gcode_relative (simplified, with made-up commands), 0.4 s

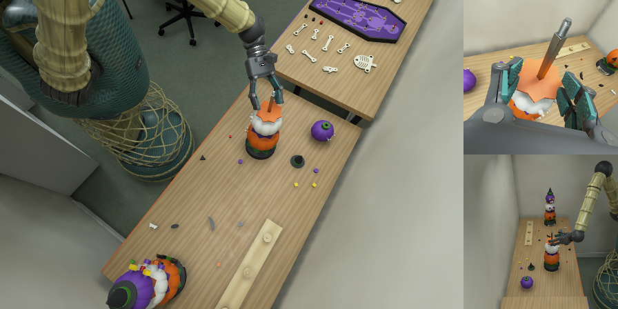R 739 -182 302, 36 -73 -58, -90 -44 0, 67. Base. Camera 695 -649 947, -7 38 -92, 99 15 -1

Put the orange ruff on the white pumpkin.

G91 G1 X-0.2 Y0.3 Z-0.6 A0.0 B0.0 C0.0 S82.7
